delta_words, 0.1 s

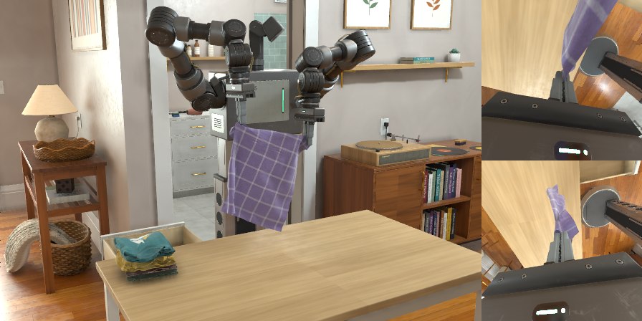R 1 211 1646, 5 100 -1, -51 3 86, 2. L 231 305 1747, -4 100 -7, -52 3 85, 2. Base. Camera 1445, 0 21 98, 100 1 0

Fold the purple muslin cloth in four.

R left 11 down 18 away 1 cw 1 tipleft 1 close 2 L left 5 up 19 away 12 tipaway 4 cw 1 tipright 5 close 2 B500500500
